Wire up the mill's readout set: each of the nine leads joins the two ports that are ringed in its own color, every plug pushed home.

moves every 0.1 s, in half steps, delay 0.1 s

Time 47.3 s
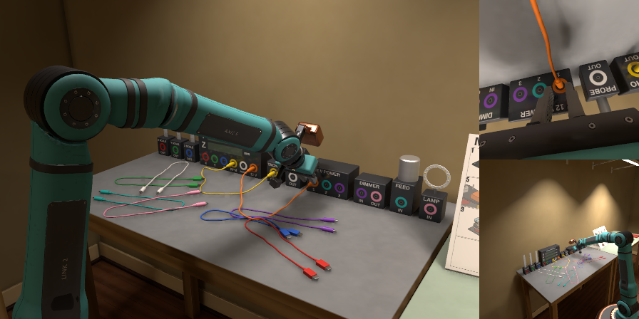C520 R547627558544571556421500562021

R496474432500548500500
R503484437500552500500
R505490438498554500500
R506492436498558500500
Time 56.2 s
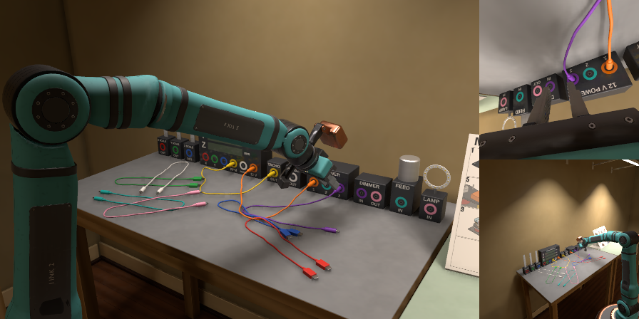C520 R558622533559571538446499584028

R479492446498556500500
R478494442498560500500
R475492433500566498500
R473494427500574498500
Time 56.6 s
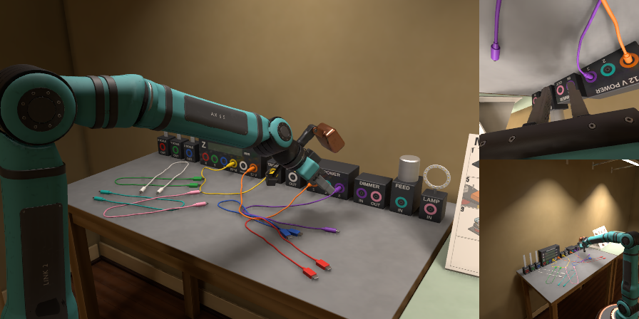C520 R554621524568571517476500597028

R470494422500580498500
R468494420498582500500
R469496426498576500500
R473502433498566500500
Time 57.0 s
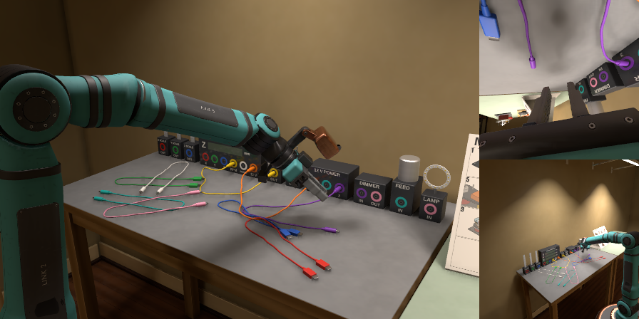C520 R549620512569571486520499598028

R484514452498548500500
R496526469
R501526484500514502500
hold
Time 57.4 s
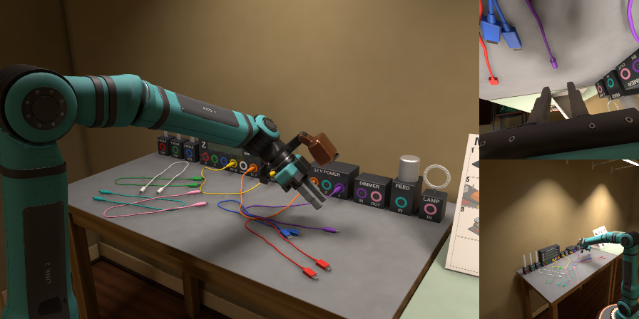C520 R548623506565570472540500592028

hold
hold
hold
R507512495
R514526491
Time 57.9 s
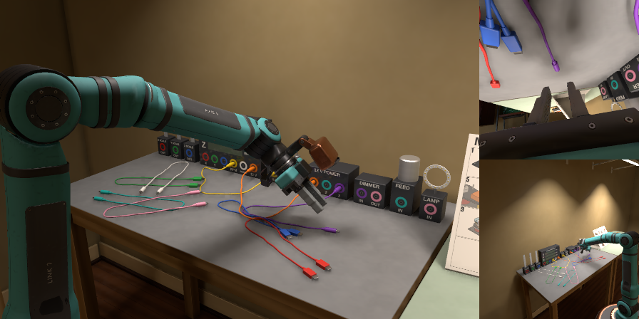C520 R548625505564571471542500591028

R521546486
R523556487
R519556488
R514546493
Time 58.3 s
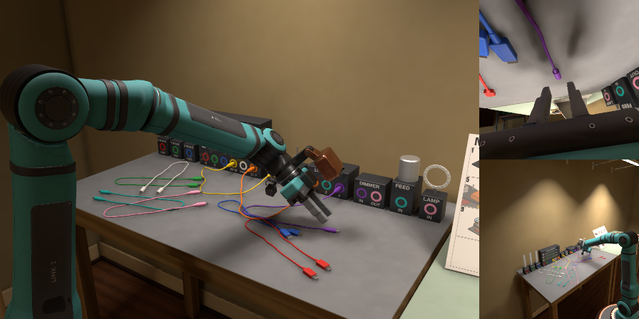C520 R552633503564571471542500591028

R507532495
R502520498
hold
hold
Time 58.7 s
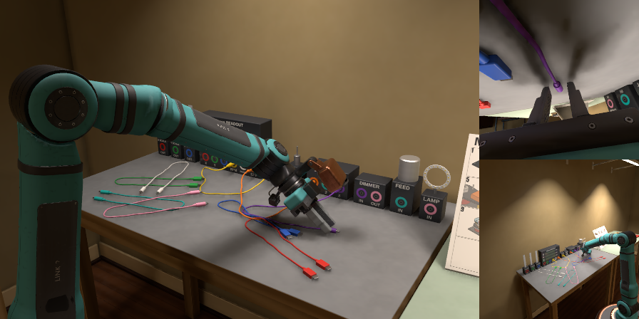C520 R553638503564571471542500591028

R498498498
R498498498500500500472
hold
hold
hold
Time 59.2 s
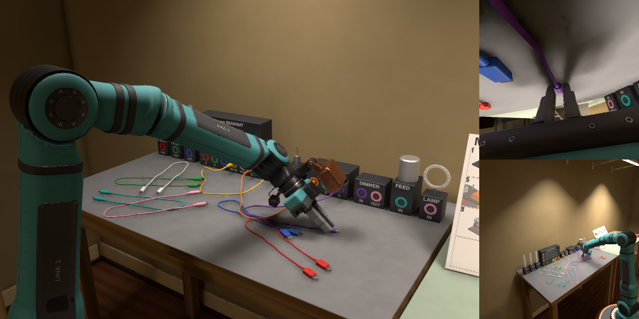C520 R553638503564571471542500591010

hold
hold
R498472500
R502448502500496500500
R510420512500480500500
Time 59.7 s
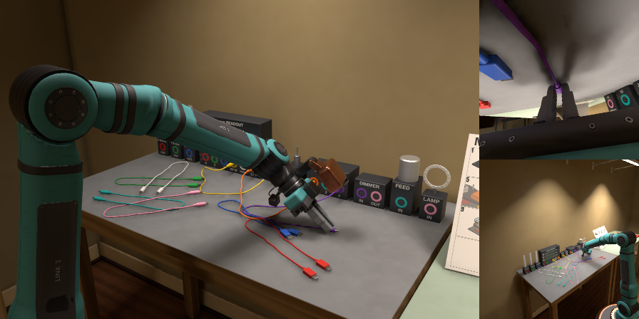C520 R553635503564571471541500591010

R521412527500458500500
R532424542500438498500
R538444551500424498500
R540470553502420498500
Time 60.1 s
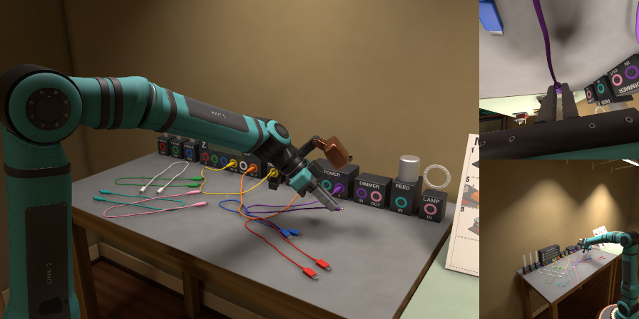C520 R556624507569571486519501598010

R540482553502422500500
R535488548502430498500
R532494544502438498500
R527496538502444498500
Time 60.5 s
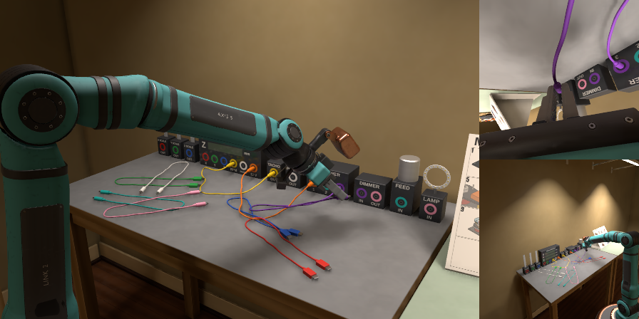C520 R563621516568571516476500597010

R525500534502446498500
R523502534502448498500
R525506534500450498500
R525508536500448500500
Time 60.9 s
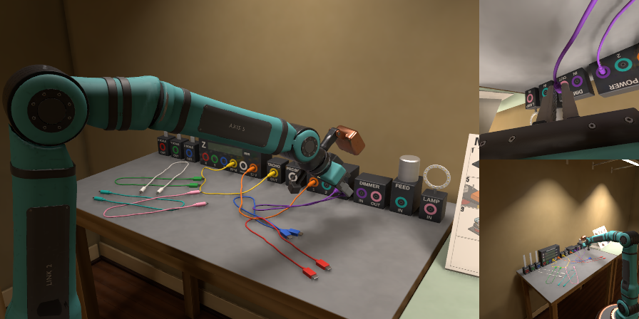C520 R568622523559571539445500584010

R525512538500448500500
R531526546502450500500
R537538555502458498500
R536546551502472498500
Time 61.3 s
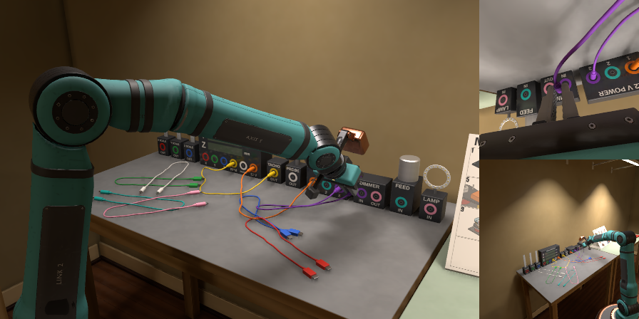C520 R573626530546571553424500565010

R528540543
R513522523
R506508511500498500500
hold
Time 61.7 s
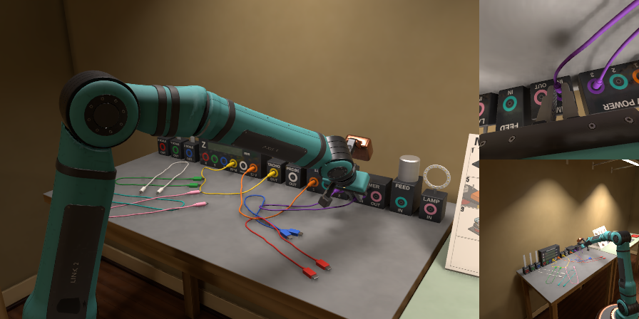C520 R577631535543570557420500560010

hold
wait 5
R498496502
hold
hold
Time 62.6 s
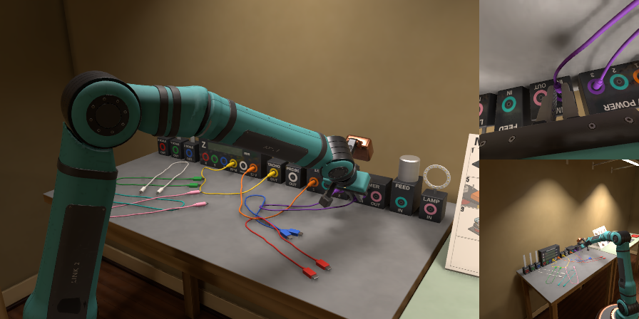C520 R577631536542571557420500560010

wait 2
R500496500
R502496502
R505496505
R507496508
R508496510
